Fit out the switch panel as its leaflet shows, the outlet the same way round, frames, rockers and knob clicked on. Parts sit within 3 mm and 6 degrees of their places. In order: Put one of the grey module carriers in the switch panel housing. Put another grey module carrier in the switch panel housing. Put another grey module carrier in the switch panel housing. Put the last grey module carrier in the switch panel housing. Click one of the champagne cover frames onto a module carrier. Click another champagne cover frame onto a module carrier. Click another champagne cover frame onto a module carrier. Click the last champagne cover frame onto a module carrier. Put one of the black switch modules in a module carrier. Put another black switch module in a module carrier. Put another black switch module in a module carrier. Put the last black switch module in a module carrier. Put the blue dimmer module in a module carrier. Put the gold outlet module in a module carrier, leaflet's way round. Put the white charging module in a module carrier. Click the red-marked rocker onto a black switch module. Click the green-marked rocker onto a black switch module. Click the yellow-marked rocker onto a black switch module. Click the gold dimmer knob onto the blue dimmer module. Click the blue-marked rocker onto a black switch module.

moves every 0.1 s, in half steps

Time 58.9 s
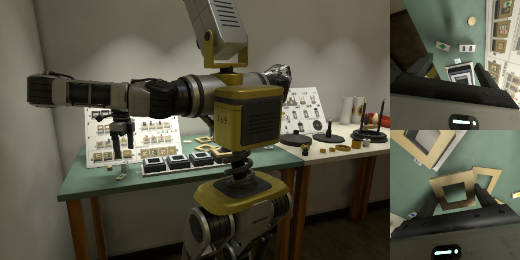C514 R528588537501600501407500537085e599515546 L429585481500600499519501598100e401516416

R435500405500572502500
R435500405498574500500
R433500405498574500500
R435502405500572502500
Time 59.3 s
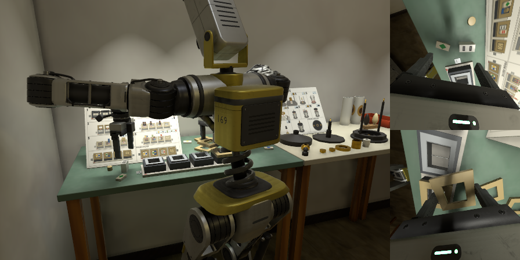C514 R514589516501600501440500580085e577515551 L429585481500600499519501598100e401516416

R442506416500564502500e392502498
R453512430500554502500
R471518458500536502500
R485520481500518500500
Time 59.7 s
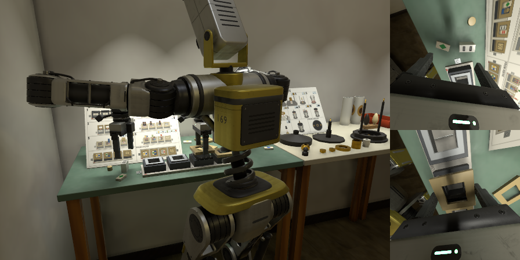C514 R506591503500600501469499595085e557517549 L429585481500600500519500598100e401516416

R494512494
hold
hold
R502500500
hold
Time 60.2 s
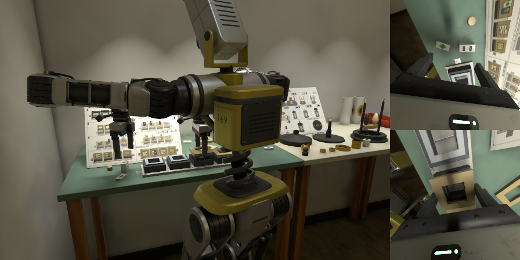C514 R505593502500600501472499596085e556518549 L429585481500600500519500598100e401516416

hold
hold
R500502500
R498508502498500502500
R498510502
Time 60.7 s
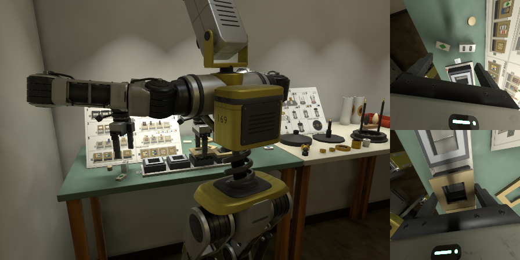C514 R505594503500600500472500596085e556518549 L429585481500600500519500598100e401516416

R498510500498500500500
R498512500
R500512500
R500510500
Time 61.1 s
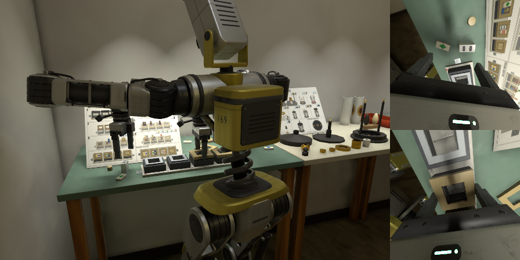C514 R505596503500600499472501596085e556520549 L429585481500600500519500598100e401516416

R500510500
R500512500
R500514500
R500518500
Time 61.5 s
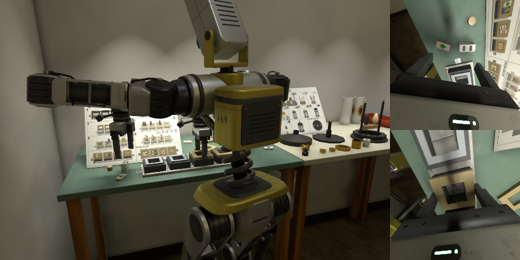C514 R505597503500600500472500596085e556521549 L430584481500600500519500598100e401516416

R500524500
R500528500
R500500500
hold
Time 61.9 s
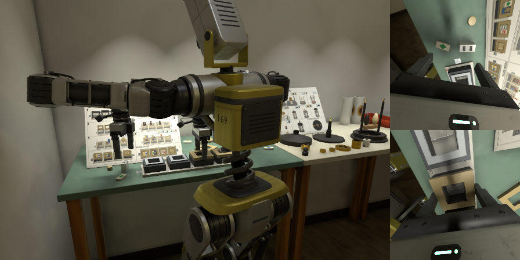C514 R505597503500600500472500596085e556521549 L429585481500600499519501598100e401516416

hold
hold
hold
hold
R500500500498500500510
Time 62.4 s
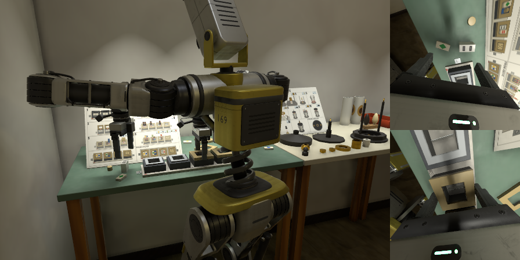C514 R505597503500600500472500596085e556521549 L429584481500600500519500598100e401516416

R500500500498500500508
hold
hold
R500496500
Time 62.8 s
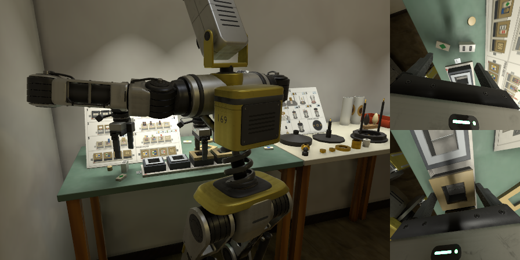C514 R505597503500600499472501596093e556521549 L429585481500600500519500598100e401516416

R500484500
R501472510
R504468534500498500500
R504472562500494500500
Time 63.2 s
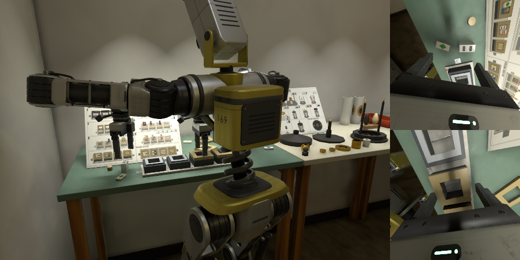C514 R505592506500600499471501596093e560518550 L429585481500600500519500598100e401516416

R505484593500492500500
R510496613500492500500
R511500621500492500500
R511502623500490500507
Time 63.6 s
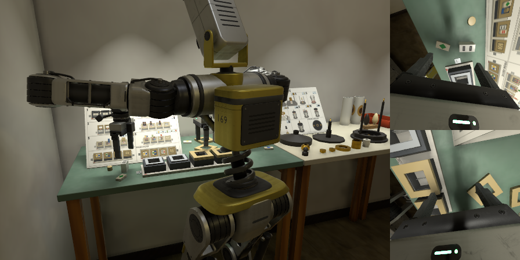C514 R506590526500600499466501594093e574517551 L429585481500600500519500598100e401516416

R509502623500490500500e530498498
R509502623502490500500
R509500623502490500500
R511502621502490500500
